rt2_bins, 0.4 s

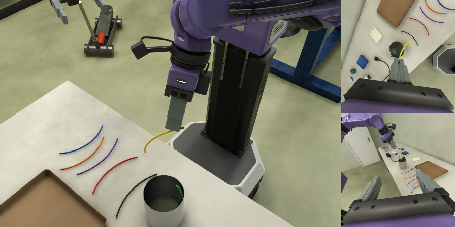R 439 -204 299, 34 91 -26, 94 -35 0, 94. L 563 190 261, 36 4 -93, -83 -43 -34, 3. Camera 892 449 742, -53 -43 -74, -63 78 0

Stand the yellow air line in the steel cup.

0 128 128 128 128 128 128 0 141 140 139 166 136 85 243
